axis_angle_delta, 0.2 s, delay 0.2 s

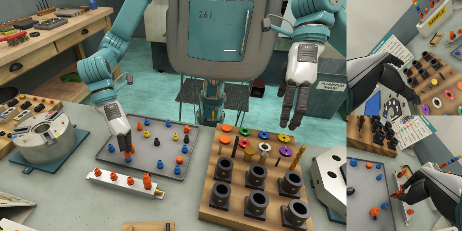R 504 -187 99, -1 0 -100, 73 68 -1, 0, tips 15 36 123, 16 59 124, 7 44 69. L 417 193 248, 0 0 -100, -100 0 0, 96, tips 15 12 123, 21 -106 124, 4 -106 125. Base. Camera 844 64 533, -74 -23 -63, -28 96 -2

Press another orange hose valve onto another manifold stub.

right position: 6.2 -1.6 -0.1; rotation: 0.01 -0.04 1.00 9.7; gripper: 0.0; thumb: 0.2 1.2 -0.4; index: 0.2 -1.2 -0.4; middle: 0.0 0.0 -0.3
left position: 0.0 0.0 0.0; rotation: -0.80 0.58 -0.13 0.1
base: 0.0 0.0 0.0
